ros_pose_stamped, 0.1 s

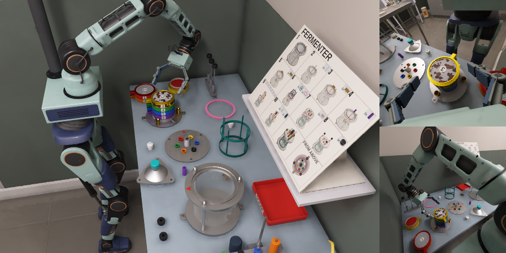R 384 88 145, -55 -55 -62, -71 70 0, 134. Base. Camera 235 -1204 1065, 15 73 -67, 98 -20 0
pose: {position: {x: 0.3845, y: 0.0880, z: 0.1449}, orientation: {x: 0.347, y: -0.831, z: 0.165, w: 0.401}}
gripper: {position: 0.1338}
base: {forward: 0.0000, left: 0.0000, turn_left: 0.000}

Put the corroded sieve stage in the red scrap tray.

pose: {position: {x: 0.3837, y: 0.0847, z: 0.1460}, orientation: {x: 0.342, y: -0.830, z: 0.172, w: 0.405}}
base: {forward: 0.0001, left: 0.0000, turn_left: 0.000}
